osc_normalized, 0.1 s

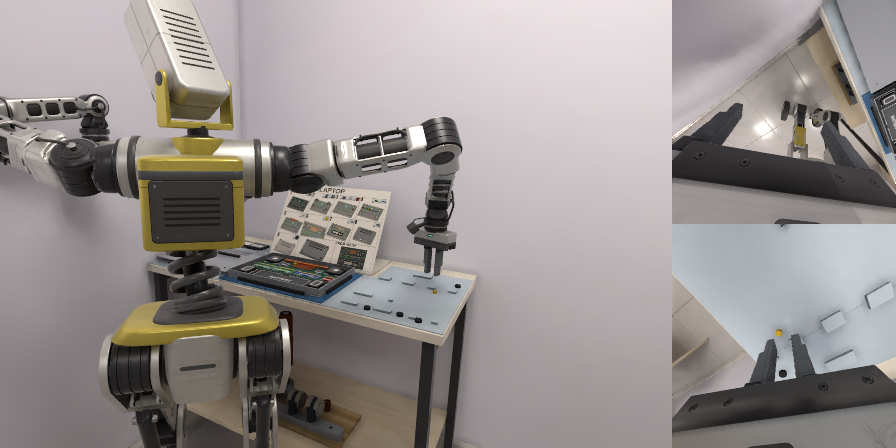R 160 -619 69, 0 0 -100, 88 47 0, 22. L 371 290 294, 0 0 -100, 0 -100 0, 110. Base. Camera -828 -76 427, 95 -24 -20, -24 -97 3

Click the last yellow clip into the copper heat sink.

[-0.012, -0.014, -0.018, 0.000, 0.000, 0.000, 0.60, 0.000, 0.000, 0.000, 0.000, 0.000, 0.000, -1.00, 0.000, 0.000, 0.000]
